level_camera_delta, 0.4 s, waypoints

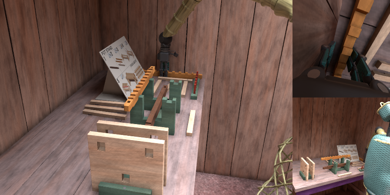R 121 600 1780, -1 100 0, -24 -1 -97, 45. Base. Camera 621, 0 40 92, 100 0 0

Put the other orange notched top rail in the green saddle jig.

R500497498500500500460 B500500500
